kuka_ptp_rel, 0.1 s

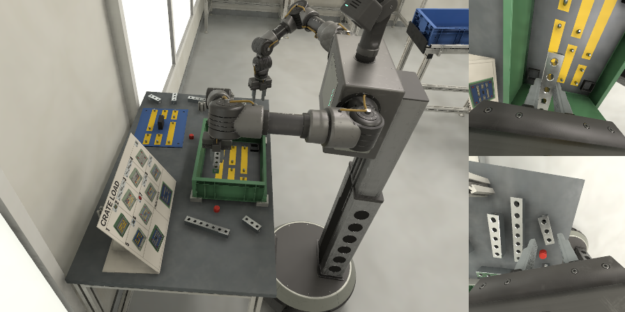R joints 90 68 -122 110 -59 -11 13, 386 -473 81, 0 0 -100, -90 -44 0, 41. L joints 92 9 -110 93 -70 1 88, 508 82 141, 0 0 -100, -100 -9 0, 25. Torso joints 871. Base. Camera 345 1063 1096, 7 -73 -68, -99 -14 5

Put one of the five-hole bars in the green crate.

R: PTP_REL {A1 -0.60, A2 -0.23, A3 -0.11, A4 -0.28, A5 0.64, A6 -0.22, A7 -0.34}
L: PTP_REL {A1 -1.58, A2 -0.84, A3 -0.72, A4 1.00, A5 0.72, A6 -1.99, A7 1.74}
L: GRIP(0.0)
SET_torso({t1 -1.3})
